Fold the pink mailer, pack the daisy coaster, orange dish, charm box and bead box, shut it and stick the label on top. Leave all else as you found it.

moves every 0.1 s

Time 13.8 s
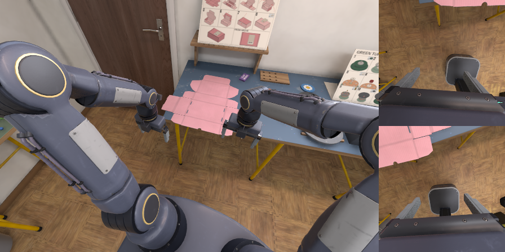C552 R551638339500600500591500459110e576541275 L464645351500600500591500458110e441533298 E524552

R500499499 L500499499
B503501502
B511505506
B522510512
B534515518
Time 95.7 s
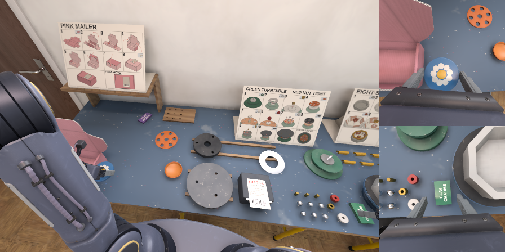C548 R677670290503594534600500492074e628577220 L407653330511589545597500477089e438534291 E510548

L432501504500498500500
L432501504500498500500
L432501504500497501500
L433501504500497501500
L435501504
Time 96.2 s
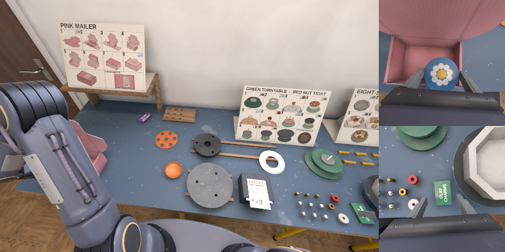C548 R677670290503594534600500492074e628577220 L373654333509589544598500480089e425549309 E510548

L444501503500498500500
L456500502
L475499501
L490499500501499501500
hold
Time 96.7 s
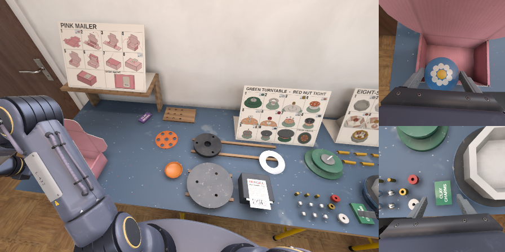C548 R677670290503594534600500492074e628577220 L354654334508589544598500482089e414559313 E510548

hold
hold
hold
L501512505
L502524511
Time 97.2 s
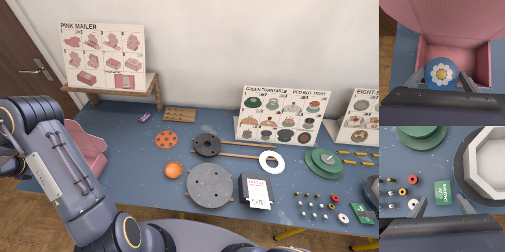C548 R677670290503594534600500492074e628576220 L355656335508589545598500482089e414560314 E510548

L503532515
L502530515
L503531515
L502529514
L502524512
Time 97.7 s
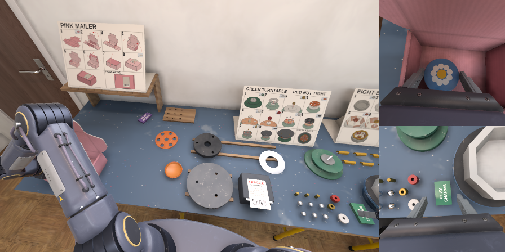C548 R677670290503594534600500492074e628576220 L356672343508589545598500482089e411570320 E510548

L502518509
L501511506
L500508504500500500510
hold
hold
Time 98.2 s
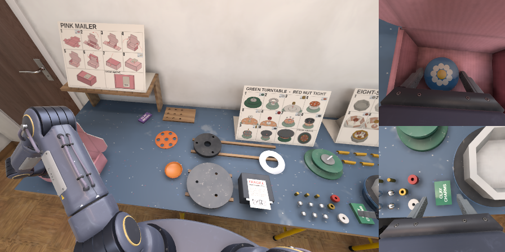C548 R677670290503594534600500492074e628576220 L357678346508589545598500482098e410575322 E510548

hold
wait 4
L501500499
hold
hold
hold
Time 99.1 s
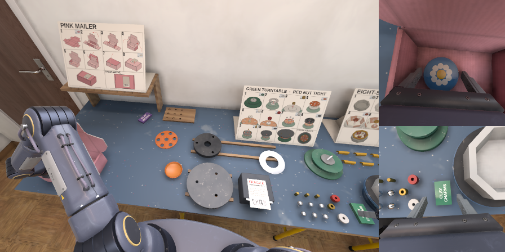C548 R677670290503594534600500492074e628576220 L357679346508589545598500482099e411574322 E510548

L498483491
L497466482500500500510
L496451475500501500500
L498447472499503500500e512467483
L508450474498506501500
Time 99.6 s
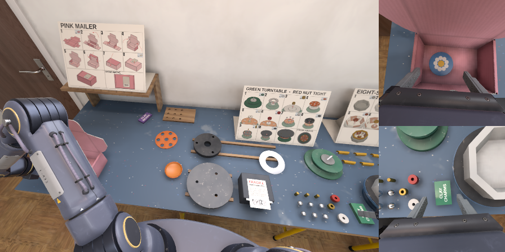C548 R677670290503594534600500492074e628577220 L356659336508590544598501480109e414563316 E510548

L524460480497508502500
L543477490497510502500
L557493498496510502500
L564503503496510502500
L564505504496511502500
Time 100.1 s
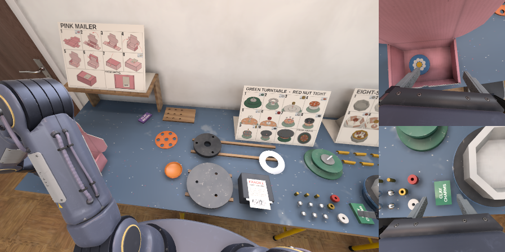C548 R677670290503594534600500492074e628577220 L381652333511592537593503464109e430546308 E510548

L563505504496511501500
L563505504496510501500
L563505504496510502500
L564505505496510502500
L563505504497510502500
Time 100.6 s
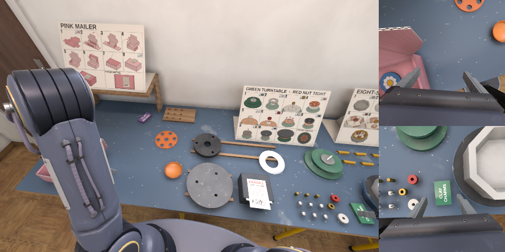C548 R677670290503594534600500492074e628577220 L411654335513595529586503449109e448537301 E510548

L562505504497510501500
L564505504496510501500
L562504505496510502500
L562504504497510502500
L563505504497510501500
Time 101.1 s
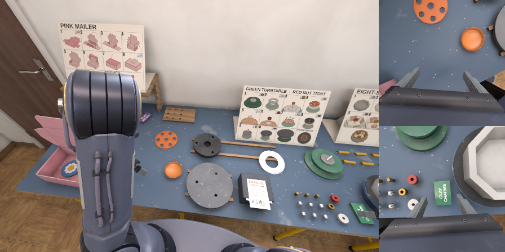C548 R677670290503594534600500492074e628577220 L447657337514597519574503433109e470536296 E510548

L562505504497510501500
L562506505497510501500
L559511505496510502500
L556519505496509501500
L540526505498506500500
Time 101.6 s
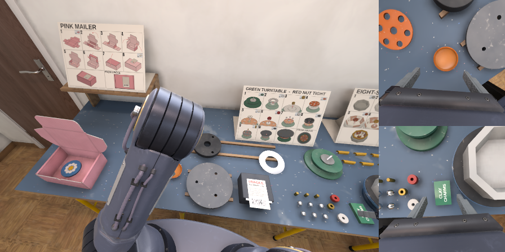C548 R676670290503594534600500492074e627576220 L477663340513599511562500421109e493543293 E510548

L524529504
L509520502
hold
hold
hold
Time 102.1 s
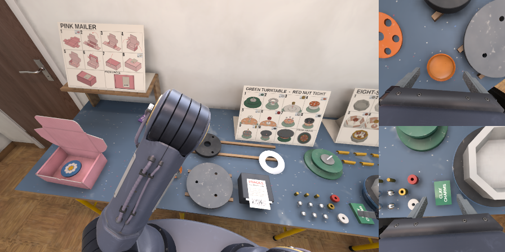C548 R676670290503594534600500492074e627576220 L481670341514598511561500421109e496547298 E510548

hold
hold
L498500500
L498500501
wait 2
L499499499
hold
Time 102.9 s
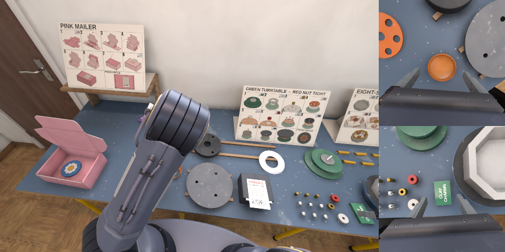C548 R676670290503594534600500492074e627576220 L481670341514598511561500421109e496547298 E510548

L499504499
L500514500
L501521501
L501521502
L501516501
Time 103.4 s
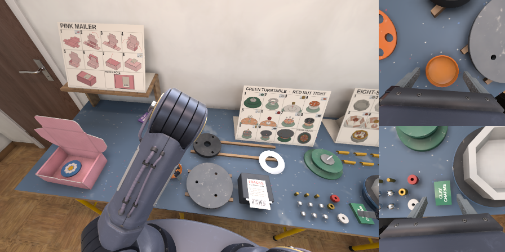C548 R676670290503594534600500492074e627576220 L482678342514599510561500421109e496551304 E510548

L501511501
L501506500
hold
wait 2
L499499499500500500497
hold
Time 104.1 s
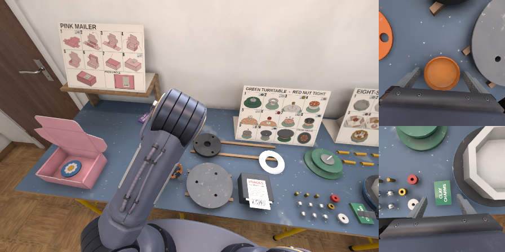C548 R676670290503594534600500492074e627576220 L482680342514598511561500421109e496553307 E510548

hold
L498500500
L498500500500500500497
hold
L500500499500500500497
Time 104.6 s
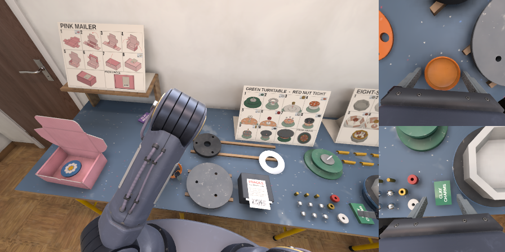C548 R676670290503594534600500492074e627576220 L482680342514599510561500421103e496553307 E510548

hold
L499499499500500500497
hold
L499499499501500500497
hold
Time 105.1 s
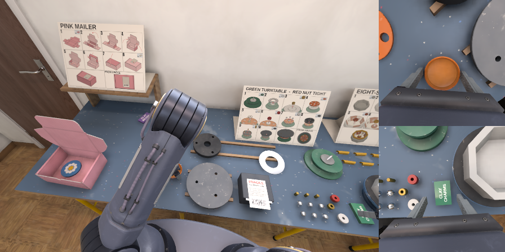C548 R676670290503594534600500492074e627576220 L482680342513599511561500421094e496553307 E510548

L499500500500500500497
L499500500
L499500500500500500497
hold
L499500499500500499497
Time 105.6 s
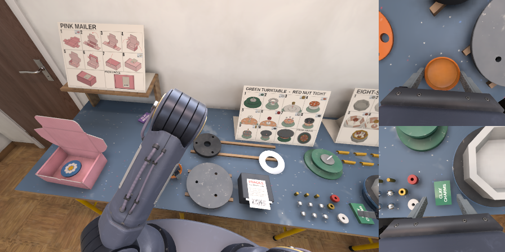C548 R676670290503594534600500492074e627576220 L482680342513599511561500421088e496553307 E510548

hold
L499499499500500500497
hold
L499500499500500500497
hold
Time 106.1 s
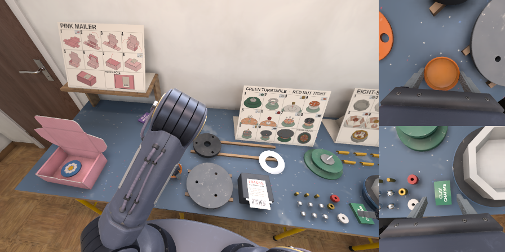C548 R676670290503594534600500492074e627576220 L482680342513599511561500421084e496553307 E510548

L499500499500500500497
hold
hold
hold
L495481498
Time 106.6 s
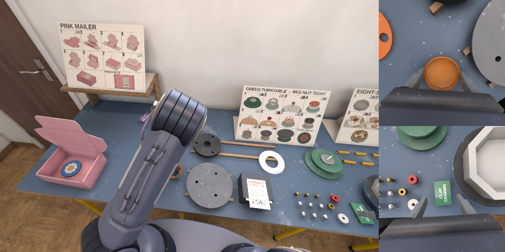C548 R676670289503594534600500492074e627576219 L482680342513599510561500421084e496553307 E510548

L490462495
L479451490500498500500
L466451486500496500500
L452463484500493500500
L442477482500490500500
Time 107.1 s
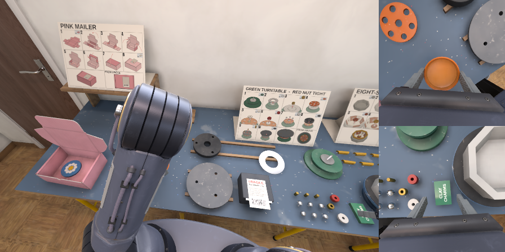C548 R676670290503594534600500492074e627576220 L469659337513598512565500424084e488540291 E510548

L436487481500488500500
L434492482500489500500
L431494483500489500500
L431495485500488500500
L430496491500488501500e461501516
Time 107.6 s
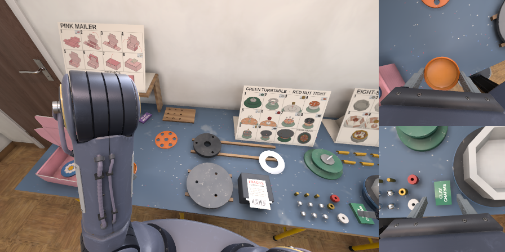C548 R677670290503594534600500492074e628577220 L433654328511598515581500441084e469535295 E510548

L431497497500488501500e462506520
L431499504500489501500e463511525
L431500509500489501500e464516529
L431500513500489500500e464520531
L431500514500488500500e465523530
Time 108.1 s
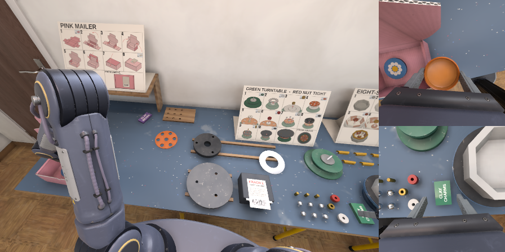C548 R677670290503594534600500492074e628577220 L398654332508598516591500458084e450541308 E510548

L433500513500488500500
L433500513500488501500
L432500513500489501500
L434501513500489500500
L443501511501490500500
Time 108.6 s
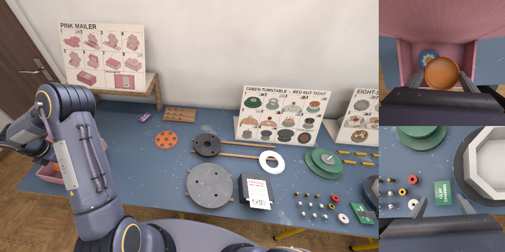C548 R677670290503594534600500492074e628577220 L368654339505599516597499475084e432557321 E510548

L456500509501492501500
L475499505
hold
hold
hold
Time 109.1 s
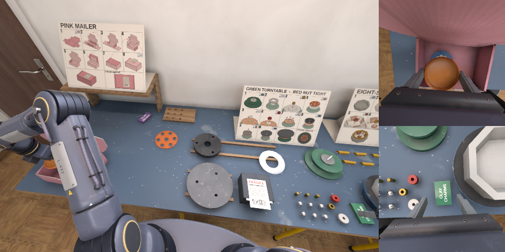C548 R677670290503594534600500492074e628576220 L356654342503599517598500482084e424563323 E510548

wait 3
L500499498
hold
L500499499
hold
hold
L500516502
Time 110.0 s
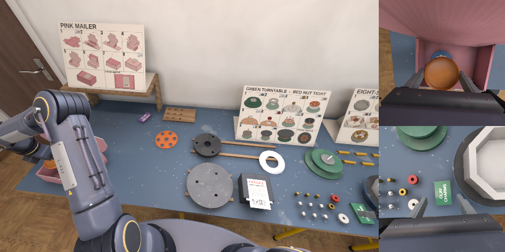C548 R677670290503594534600500492074e628576220 L356654341503598517598500482084e425563323 E510548

L501533505
L501544506
L500541506
L500531504
L500522503
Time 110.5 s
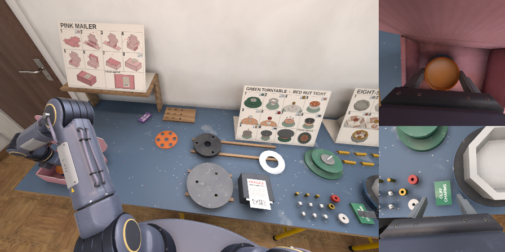C548 R677670289503594534600500492074e628576219 L357673345503599517598500482084e421574328 E510548

L500513501
L501509501500500500510
L500505500
hold
hold
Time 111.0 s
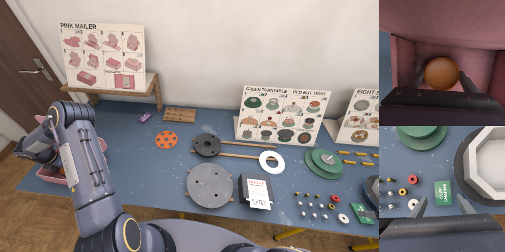C548 R677670289503594534600500492074e628576219 L357677345503599517598500482084e420576329 E510548

hold
hold
hold
L500499500
hold
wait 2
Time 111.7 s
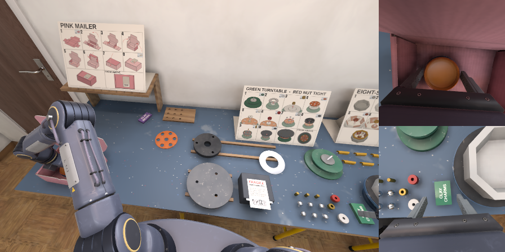C548 R677670290503594534600500492074e628576220 L357677345503599517598500482094e420576329 E510548

L499482496
L499463492500500500497
L499445490501500500500
L502442489501501499500
L521453487503503498500
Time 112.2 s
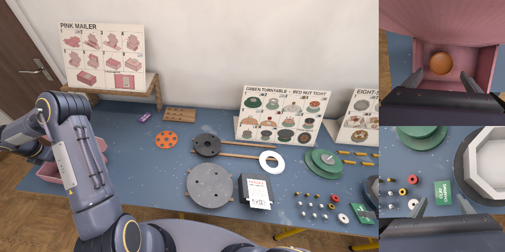C548 R677670289503594534600500492074e628576220 L357655341503598518598500481091e424565324 E510548

L543472485505504498500
L558489485506505498497e530457471
L563498485506506497500
L564502486506506497497
L565503486506506497500
